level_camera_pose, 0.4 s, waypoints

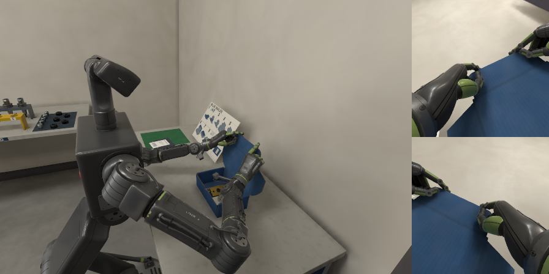R 259 519 827, 64 24 73, 16 -97 18, 0, tips 33 78 94, 29 113 121, 6 40 64, -10 38 59, -22 38 55. L 190 522 977, 97 24 -1, -24 97 1, 0, tips 32 -78 94, 29 -110 121, 6 -40 64, -9 -38 59, -22 -37 54. Base. Camera 1569, 2 45 89, 100 -5 0
R565630457564524573516403518000t500500500i500500500m500500500r500500500l500500500 L547631494597524499476597501000t500500500i500500500m500500500r500500500l500500500 B500500500

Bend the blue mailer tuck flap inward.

R557632453563525573517403519000t500500501i500496499 L541631491597525499475597501000
